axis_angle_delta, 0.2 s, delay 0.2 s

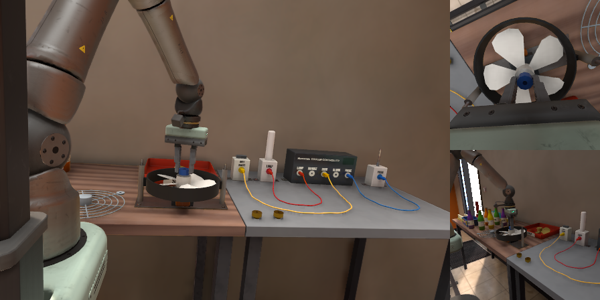R 404 -256 905, 0 0 -100, 27 96 0, 29. Base. Camera -460 -207 1130, 97 -18 -18, -17 -98 9

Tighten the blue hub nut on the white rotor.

position: 0.0 0.0 0.0; rotation: 0.00 0.00 1.00 9.1; gripper: 4.4
base: 0.0 0.0 0.0
